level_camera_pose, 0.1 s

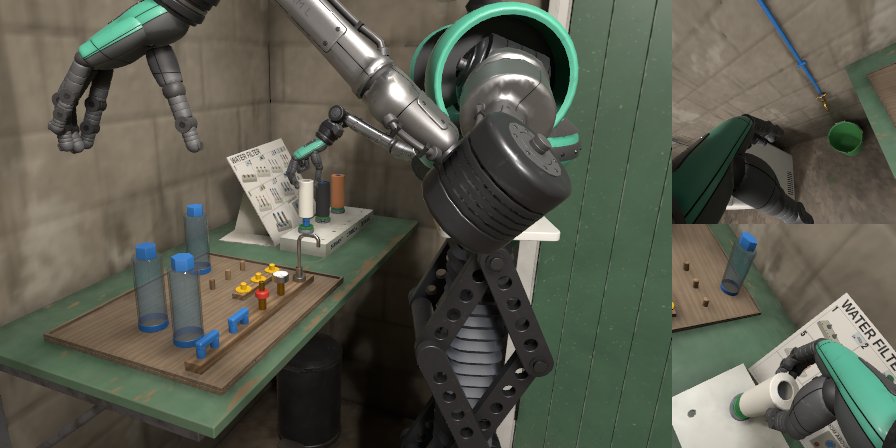R -87 352 1510, 0 100 -1, -99 0 -11, 38, tips 15 19 124, 24 72 125, 6 72 125, -10 43 56, -22 42 51. L -204 80 536, 0 100 0, 100 0 -8, 96, tips 15 12 123, 21 -106 124, 4 -106 125, -13 -107 122, -28 -104 102. Base. Camera 542, 0 30 95, 100 -1 0
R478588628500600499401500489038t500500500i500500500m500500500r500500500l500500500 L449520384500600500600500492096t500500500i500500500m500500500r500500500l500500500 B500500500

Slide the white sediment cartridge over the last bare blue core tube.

R478594628501600500401501489023t501515497i499492499m500494498r500499500l501500500
